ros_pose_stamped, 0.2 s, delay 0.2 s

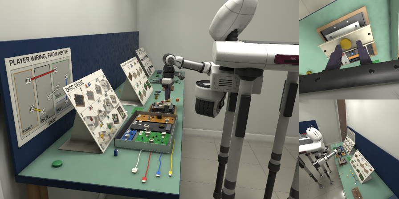R 468 -228 913, 0 0 -100, 10 100 0, 34. Base. Camera 285 1098 1312, 20 -93 -30, -97 -22 2
pose: {position: {x: 0.4681, y: -0.2281, z: 0.9129}, orientation: {x: -0.049, y: -0.999, z: -0.002, w: 0.000}}
gripper: {position: 0.0342}
base: {forward: 0.0000, left: 0.0000, turn_left: 0.000}

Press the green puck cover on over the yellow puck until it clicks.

pose: {position: {x: 0.4902, y: -0.1426, z: 0.9306}, orientation: {x: -0.050, y: -0.999, z: -0.002, w: 0.000}}
gripper: {position: 0.0472}
